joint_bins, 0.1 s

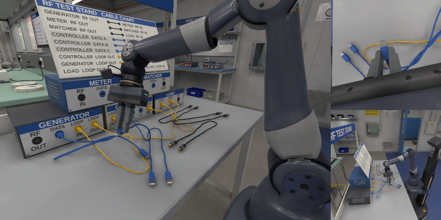R joints -13 25 78 25 81 -102, 463 190 113, -15 39 -91, 94 35 0, 14. Torso joints 377. Base. Camera 87 426 319, 63 -71 -33, -74 -67 2

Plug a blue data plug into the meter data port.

130 125 129 127 119 151 16 128 128 128 128
